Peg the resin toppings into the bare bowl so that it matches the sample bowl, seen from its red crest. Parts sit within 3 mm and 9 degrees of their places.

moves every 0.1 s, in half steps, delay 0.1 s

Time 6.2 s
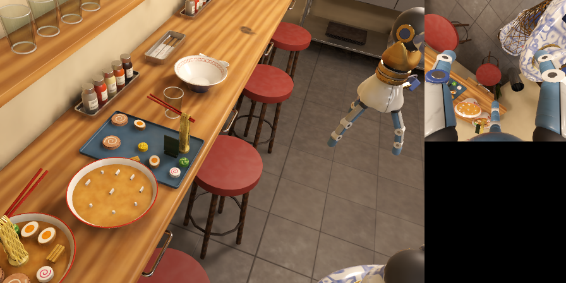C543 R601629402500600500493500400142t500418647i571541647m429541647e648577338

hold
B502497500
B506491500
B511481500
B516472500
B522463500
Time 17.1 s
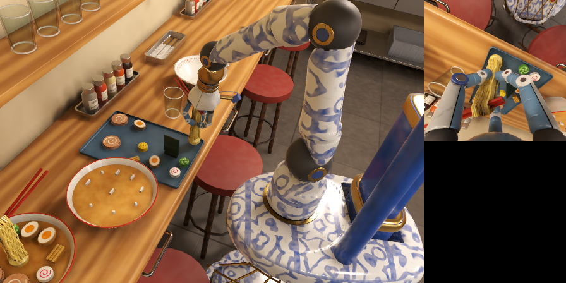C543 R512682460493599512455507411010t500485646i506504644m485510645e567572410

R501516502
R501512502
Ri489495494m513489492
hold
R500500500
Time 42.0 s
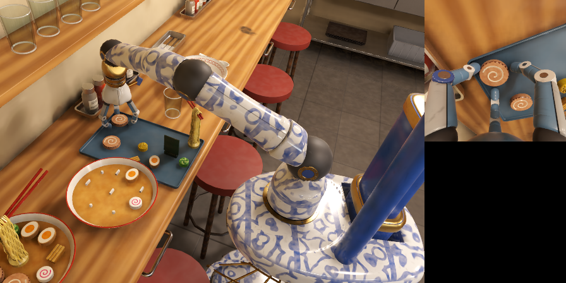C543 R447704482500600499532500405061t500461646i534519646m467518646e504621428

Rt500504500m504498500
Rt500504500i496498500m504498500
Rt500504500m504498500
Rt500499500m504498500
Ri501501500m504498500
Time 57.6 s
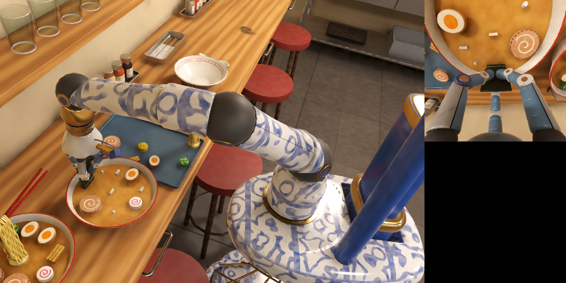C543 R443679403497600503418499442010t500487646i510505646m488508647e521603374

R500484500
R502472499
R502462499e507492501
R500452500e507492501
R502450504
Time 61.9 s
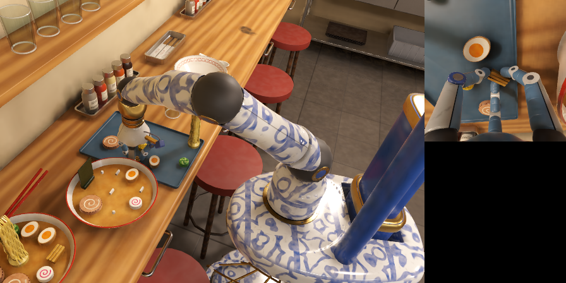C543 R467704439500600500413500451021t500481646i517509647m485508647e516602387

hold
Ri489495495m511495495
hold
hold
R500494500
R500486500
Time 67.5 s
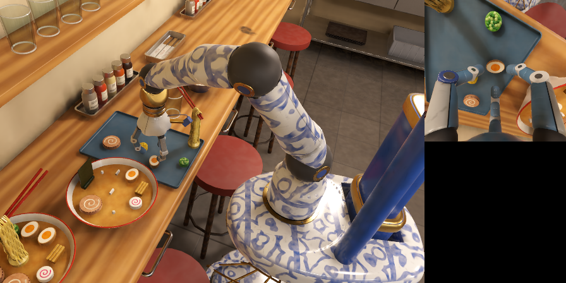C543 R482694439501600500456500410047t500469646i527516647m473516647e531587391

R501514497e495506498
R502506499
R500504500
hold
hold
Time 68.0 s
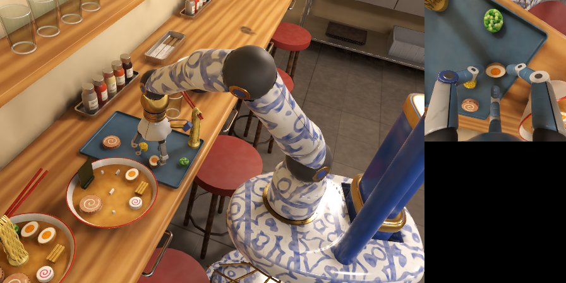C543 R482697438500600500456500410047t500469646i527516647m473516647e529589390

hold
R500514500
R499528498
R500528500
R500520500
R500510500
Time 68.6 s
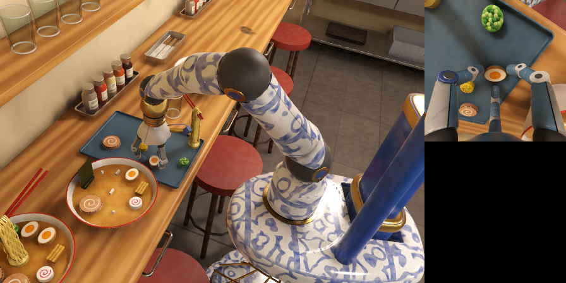C543 R482701438500600500455500410047t500469646i527516647m473516647e526590391

hold
hold
hold
Rt500504500i496497500m504498500
hold
Rt500504500m504498500
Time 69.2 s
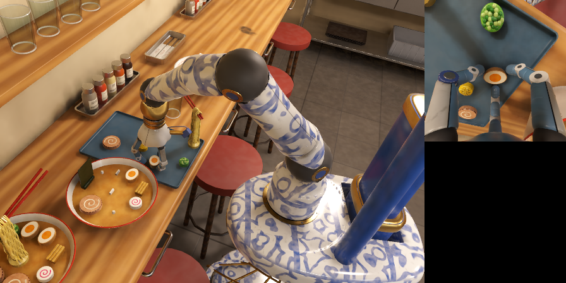C543 R482703438500600500456500410043t500470646i526515647m474515647e526591391

Rt500504500i496498500m504497500
Rt500504500i496498500m504497500
Rt500504500i496498500m504497500
Rt500501500i498499499m502499499
Rt500503498i494497497m506497497
Rt500507497i490495495m510494495
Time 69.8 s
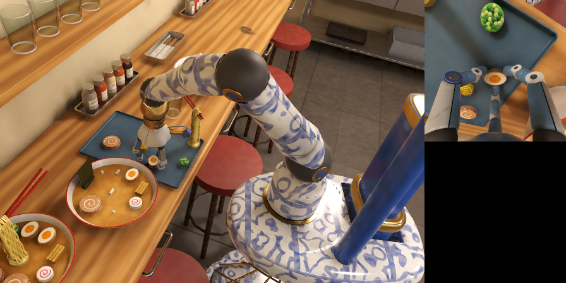C543 R482703438500600500456500410034t500475647i522512647m478512647e526591391

Rt500508497i489494495m512494495
hold
hold
R500494500m511494495
R500486500i490496496
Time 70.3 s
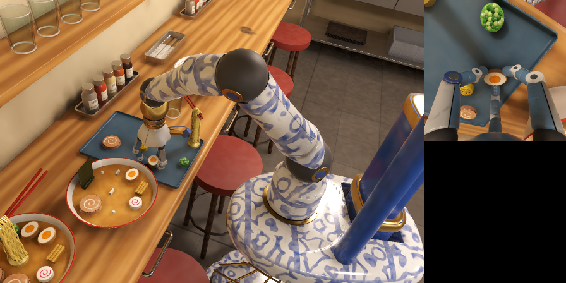C543 R482703438500600500456500410032t500476646i521511646m479512646e526591391

R500472500
R499456498500502500500
R489438487500506500500e528482484
R477422471500512500500e530484474
R456414444500526500500
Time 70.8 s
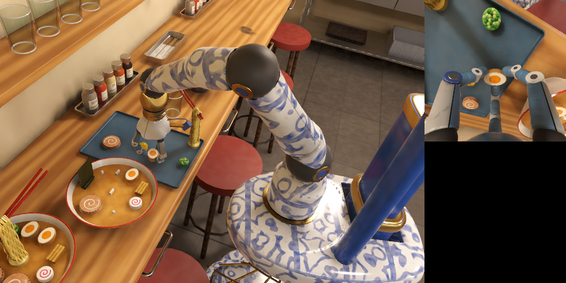C543 R481693437500600500454500411032t500476646i521511646m479512646e531587390

R437416422501536497500
R428442409501542497500
R430476412501542497500e475536450
R447502433500530500500e472538461
R466518459498518501500
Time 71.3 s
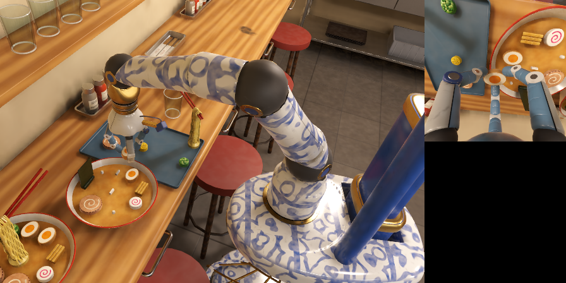C543 R465676418502600502428502430032t500476646i521511646m479512646e532590378

R484522481498510501500
R495518494
R499514498m510493495
R501508502
R501504502
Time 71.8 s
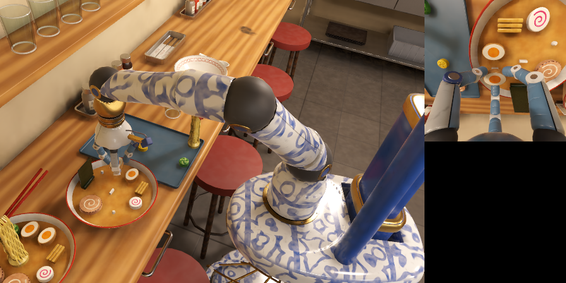C543 R460681413502600501423502437032t500476646i521511646m479512646e528595375

hold
hold
hold
R500510500
R500520500
R500518500
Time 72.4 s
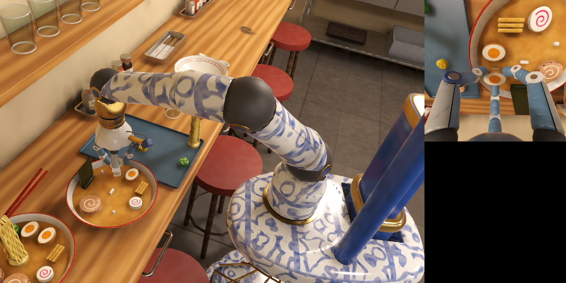C543 R461682413502600501423502437032t500476646i520511646m479512646e528595375

R500512500
R500510500
R500510500
R500506500
hold
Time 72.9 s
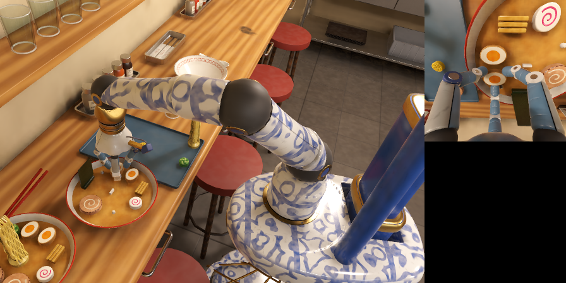C543 R460686413502600501423502437032t500476646i520511646m479512646e527596375

hold
R500502500t500506498i493498498m508495497
R500506500t500502499i497499499m503498499
Rt500499500i501500500m499500500
Rt500498500i501500500m499501500
R500498500t500498500i502501500m499501500
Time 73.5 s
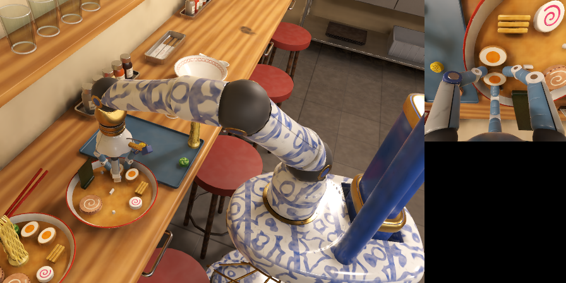C543 R460687413502600501423502437034t500474646i521512646m477512646e526596375

Rt500498500i502501500m498501500
R500492500t500498500i502501500
R504486503i502501500
R514472511500510500500t500498500i502502500m499501500
R529460522501522502500i502502500m499501500e524480499
R556456541501542502500e538470499
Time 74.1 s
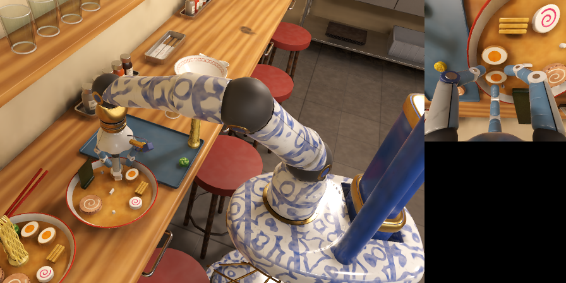C543 R462684414502600501421502439040t500471646i524513646m475514646e528595375

R581464560498562501500m499501500e545466505
R597498575498574501500e534474505
R603538578500578500500e515490504
R601568577500576500500e492502506
R594578572500570500500e474512511
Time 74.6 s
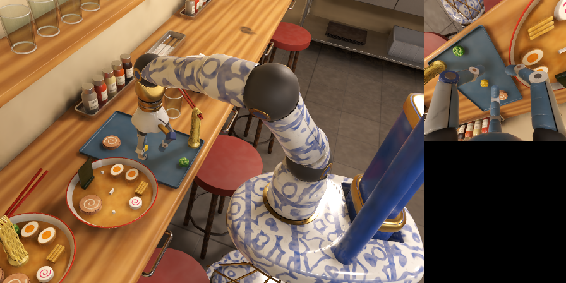C543 R483681429500600500400500490043t500470646i526515646m474515647e537588376

R571566554502552499500
R545546531502532499500
R521528514501516497500
R504516504
R500506500500500500500
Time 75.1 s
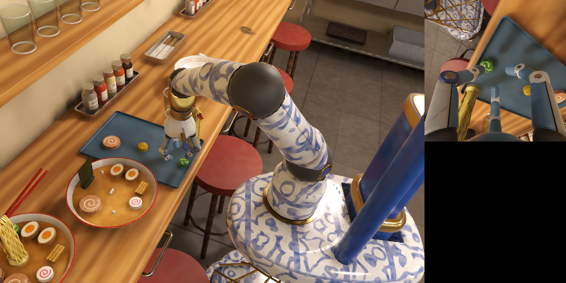C543 R499696441500600500405500531043t500470646i526515646m474515647e531590379

R500502500
hold
hold
hold
hold
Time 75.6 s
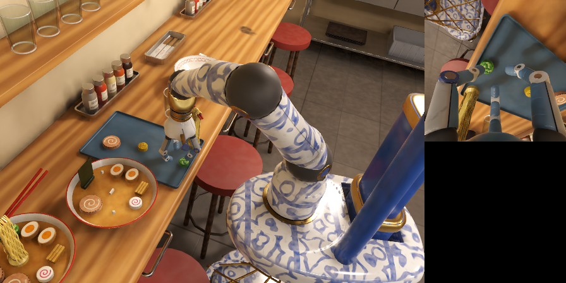C543 R499697441500600500405500531043t500470646i526515646m474515647e530591380

R517502498500498500500m501500500
R532504497t500503500i496498499m505497499
R526512498500498500500t500501500i499499500m502499500
R509520500t500501500i498499500m502499500
R500520500t500504499i494497499m506497498
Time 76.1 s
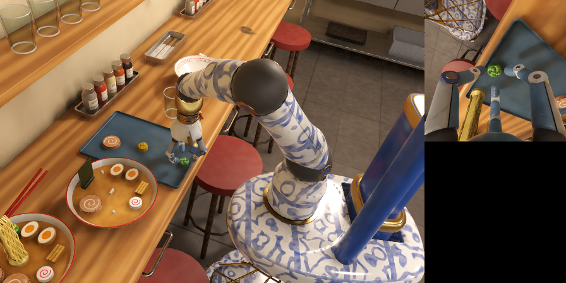C543 R503699441500600500405500530039t500472646i524514646m477513646e532589381

R498514501t500501500i499500500m501499500e487512495
R494506501t500504499i496498499m505497498e488512495
R485504501t500499501i502501501m497502501e490508498
R480508501i502501501
R480514501
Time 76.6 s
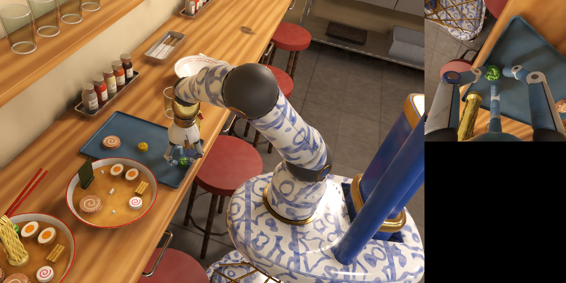C543 R501702441500600500405500530033t500474646i521513646m479512645e529591380

R487510502m498501501
hold
hold
hold
Rt500503500i498499500m502498500
Rt500505500i496498500m504497500
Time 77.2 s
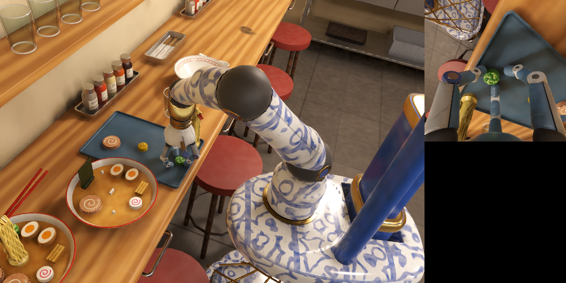C543 R499704441500600500405500530038t500473647i523513646m476514647e527593381

Rt500505500m505497500
Rt500505500i496497500m505498500
Rt500499500i496497500m500500499
Ri496497500m500500499
Rt500499499i496498500
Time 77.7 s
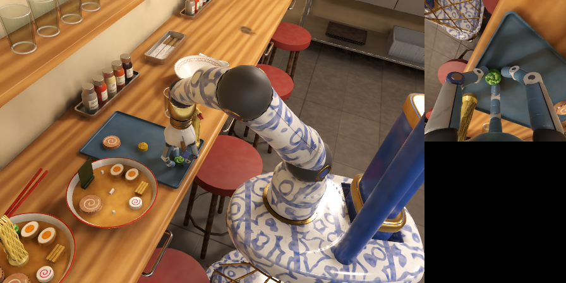C543 R499704441500600500405500530029t500477647i518510647m480513647e527593381

Ri496498500
Ri496498500
Ri496497500
Ri499499499m501499500
Rt500504499i495497497m505496498
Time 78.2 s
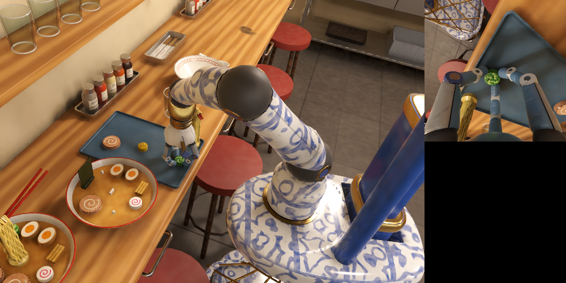C543 R499704441500600500405500530026t500476646i513507647m479513646e527593381

Rt500506498i493496496m508495497
Rt500506498
Rt500506498i494497497
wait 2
Rt500503499i497498499m504498499
Rt500499500i500499500m500499500
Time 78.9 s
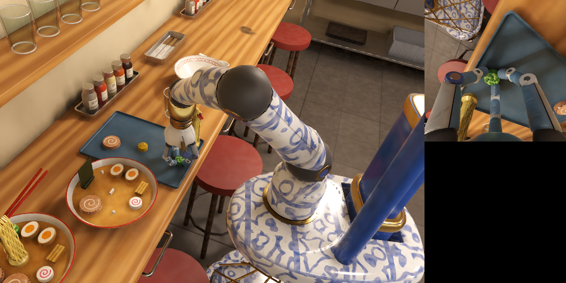C543 R499704441500600500405500530024t500477646i512507646m480512646e527593381

Ri501500500m499500500
Rt500498500i501501500m498501500
Rt500498500i502501500m498501500
Rt500497500i502502500m498501500
Rt500498500i504502500
